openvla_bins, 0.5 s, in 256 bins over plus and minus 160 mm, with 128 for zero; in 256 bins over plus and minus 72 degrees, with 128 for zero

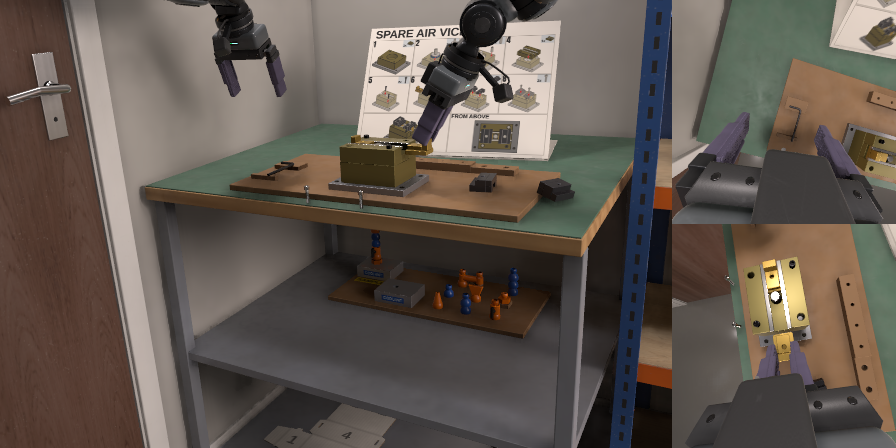R 153 -153 1140, -36 77 52, 51 -30 81, 19. L -155 -266 1309, 21 76 62, 91 8 -41, 94. Base. Camera 341, -6 -95 -32

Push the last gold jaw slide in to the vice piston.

120 128 132 128 128 128 1 128 128 128 128 128 128 255 128 128 128
